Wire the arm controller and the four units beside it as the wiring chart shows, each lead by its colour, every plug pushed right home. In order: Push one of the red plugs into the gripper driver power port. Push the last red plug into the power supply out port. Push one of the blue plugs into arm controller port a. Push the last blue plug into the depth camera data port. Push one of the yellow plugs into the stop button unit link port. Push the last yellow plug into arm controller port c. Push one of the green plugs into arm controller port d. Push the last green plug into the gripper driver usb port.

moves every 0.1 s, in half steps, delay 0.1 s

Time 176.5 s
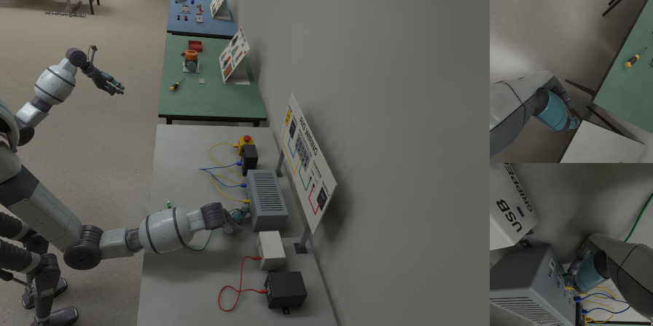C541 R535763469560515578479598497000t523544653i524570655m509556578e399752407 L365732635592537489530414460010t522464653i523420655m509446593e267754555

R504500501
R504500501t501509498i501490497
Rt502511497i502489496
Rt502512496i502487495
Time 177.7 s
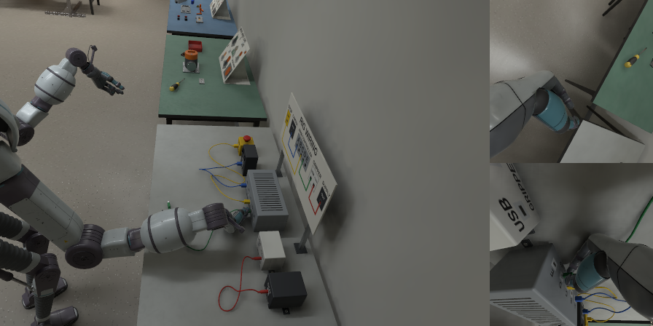C541 R537764470560514579479598498000t523547652i527570655m509556578e400752408 L365732635592537489530414460010t522464653i523420655m509446593e267754555

hold
R507498504
R507498504t506523491i504474488
hold
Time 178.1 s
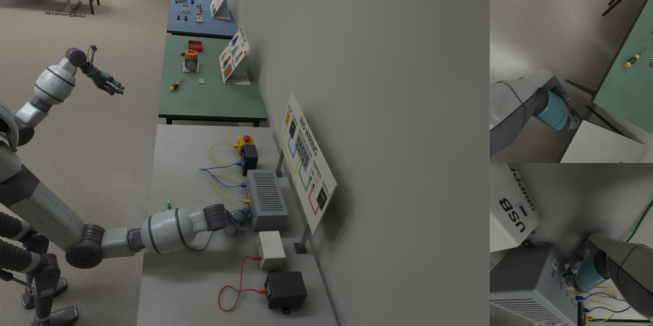C541 R537764470560514579479598499000t522546652i524570655m509556578e400752408 L365732635592537489530414460010t522464653i523420655m509446593e267754555

R509498505506500502500
R510498507510500501500
R512498508508500500500
R514498508
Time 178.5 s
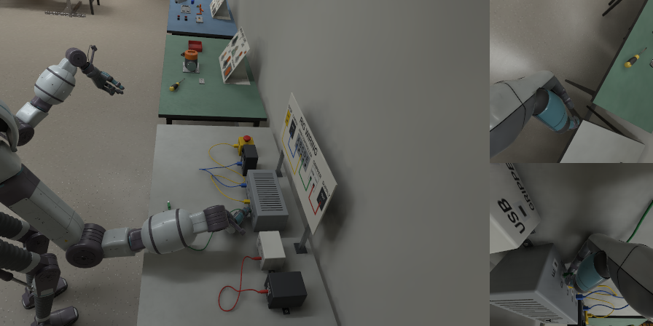C541 R537763470560511579479598503000t522547652i524570655m509556578e400752408 L365732635592537489530414460010t522464653i523420655m509446593e267754555

hold
hold
hold
hold
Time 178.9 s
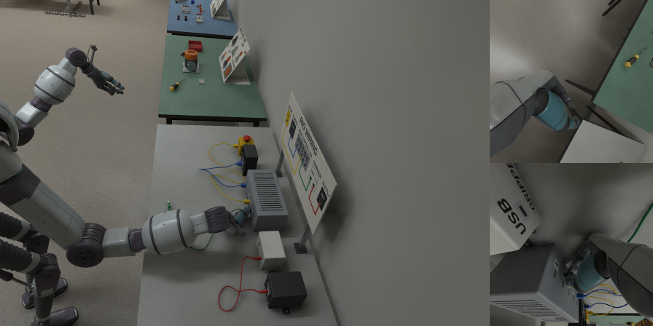C541 R538763470560511579478598503000t522547652i524570655m509556578e400752409 L365732635592537489530414460010t522464653i523420655m509446593e267754555

R512498508504500499500
R514498508506500500500
R514498508t502524491
hold
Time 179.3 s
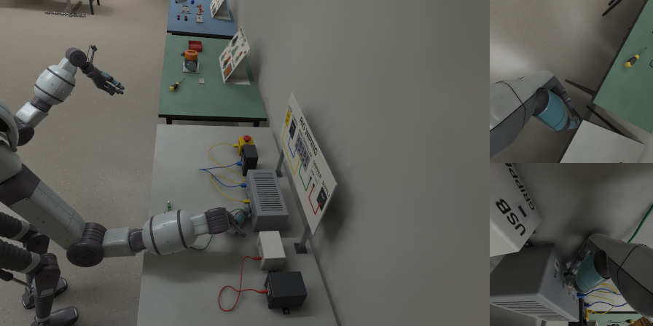C541 R538764470560509579478597506000t521547652i524570655m509556578e401751409 L365732635592537489530414460010t522464653i523420655m509446593e267754555

hold
hold
hold
R505498504
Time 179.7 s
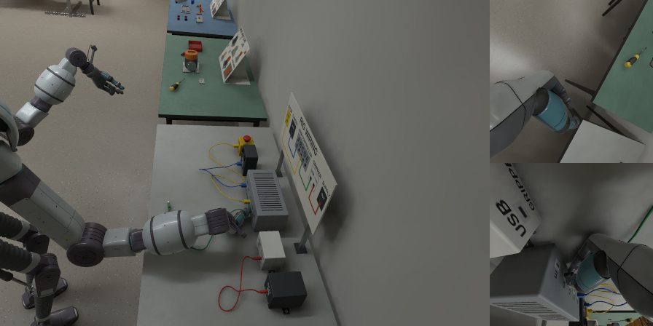C541 R538764470560509579478597506000t520548652i524571655m509556578e401751409 L365732635592537489530414460010t522464653i523420655m509446593e267754555

R500500500
R496500501
hold
R501500502
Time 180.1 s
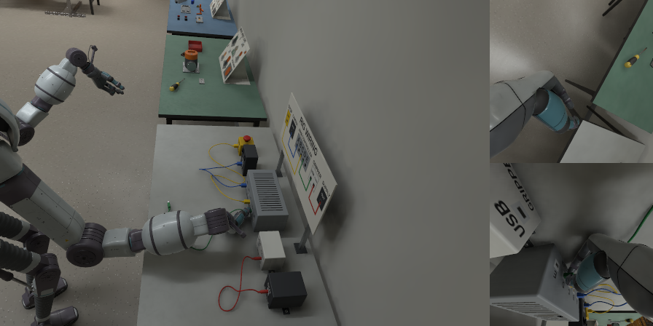C541 R538764470560509579478597506000t521547652i524571655m509556578e400752409 L366732635592537489530414460010t522464653i523420655m509446593e267754555

R506500502t502521492i504476491
R508500502t502518494i504480493
Rt503520492i504477491
Rt504523491i505474489
Rt504524490i505473488
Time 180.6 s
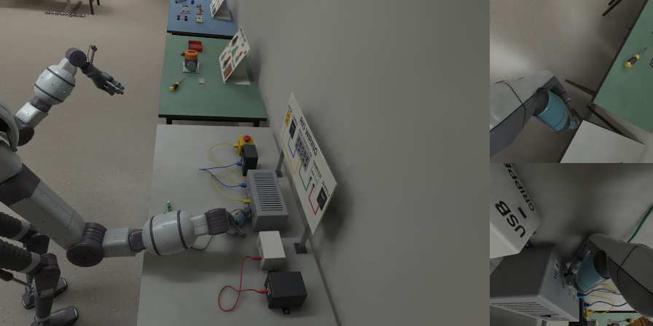C541 R538764470560509579478597506000t521547652i525571655m509556578e400752409 L365732635592537489530414460010t522464653i523420655m509446593e267754555

Rt503518493i504479492
Rt501506498i501493498
R504500501t500499500i499500500
Ri499501500
R504500501t500499500
Ri500500499
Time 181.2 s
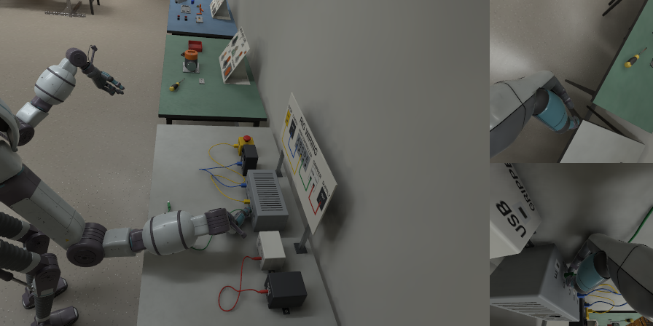C541 R539764470560509579478597506000t520545652i524573655m509556578e401751409 L366732635592537489530414460010t522464653i523420655m509446593e267754555

Rt501497500i500502499
Rt501494500i499506499m500498503
Rm500499505
Rt500497501i499505500m500499510
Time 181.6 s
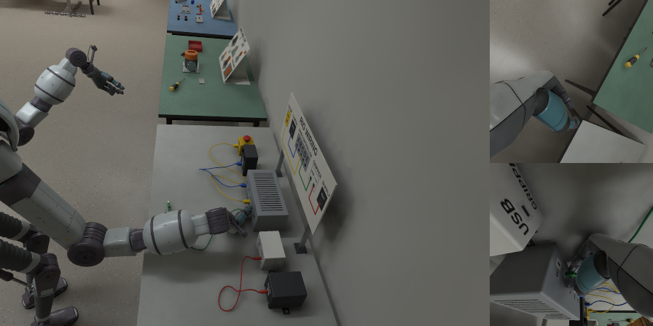C541 R539763470560509580479598505004t521541652i524576654m509555582e401751409 L365732635592537489530414460010t522464653i523420655m509446593e267754554

R498508499t501497501m500501506
Ri499505500m500500503
Rt501497501m500500503
Rt502496501
Ri499505501m499500503
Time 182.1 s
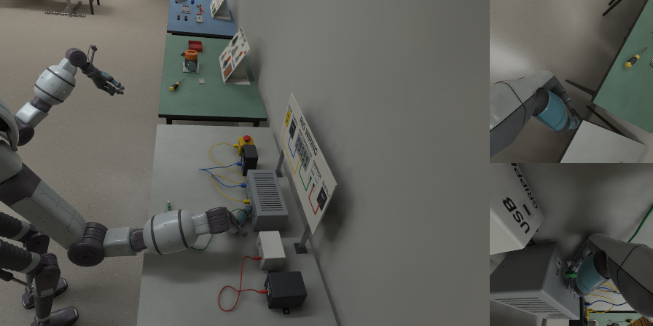C541 R539762470560509580479598505005t520541653i524577654m509555590e401751409 L365732635592537489530414460010t522464653i523420655m509446593e267754554

Rm499500503
Rt502495502
Rt503495502i499506501m500500502
R493506494496500505500t503495501
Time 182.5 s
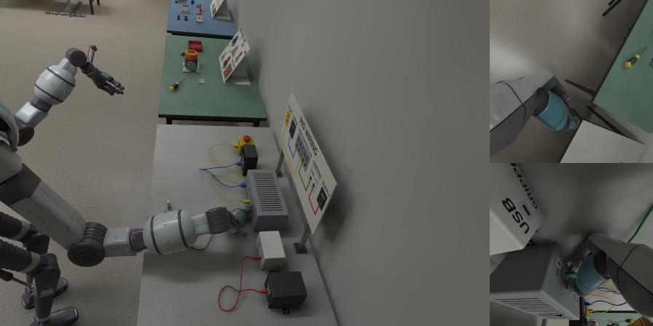C541 R539763470560509580479598505006t520539653i523577655m508554592e401751409 L365732635592537489530414460010t522464653i523420655m509446593e267754554

R488504484488500511500t503495501
R480496469481500515500t502497500
R470488460479500515500t499501500
R475476466482494503500t498503499i500499499
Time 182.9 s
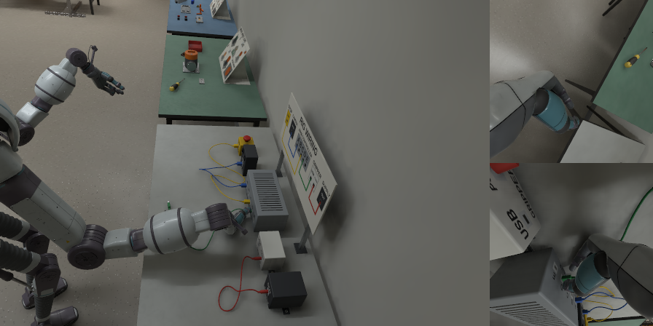C541 R534762463558526577469595492013t522535654i523582656m508555593e402750404 L366732635592537489530414460010t522464653i523420655m509446593e267754555

R482468476487484488500i501497499
R482462482487478480500i500497499
R478460481488476476500i500498500e491498445
R472456482489474474500
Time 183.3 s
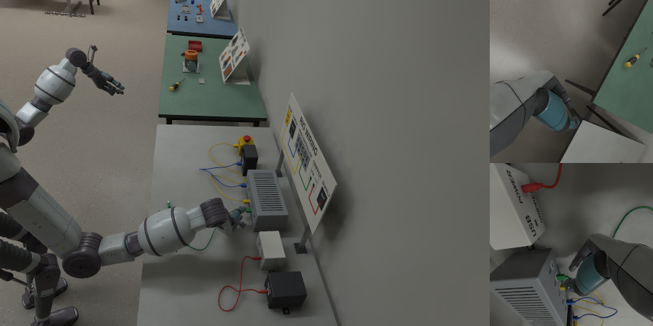C541 R529753459549525583486597479009t521538653i523579655m508555593e402749395 L366732635592537489530414460010t522464653i523420655m509446593e267754555

R466460482487474473500
R463460485487474473500
R462466489487474473500
R459470492487474473500
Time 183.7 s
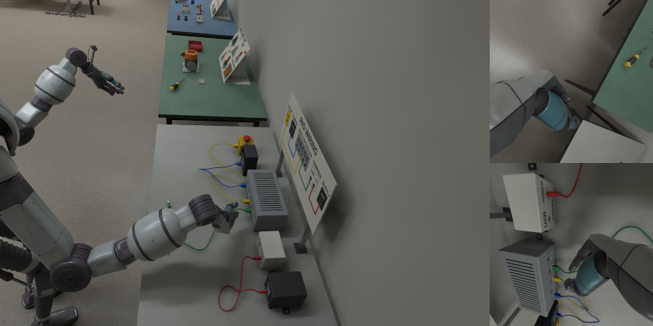C541 R520745457538526589511594468008t521538653i523579655m508555593e397749383 L365732635592537489530414460010t522464653i523420655m509446593e267754555

R454474493489474474500
R452476494489474474500
R451480496487474471500
R450484500487474471500
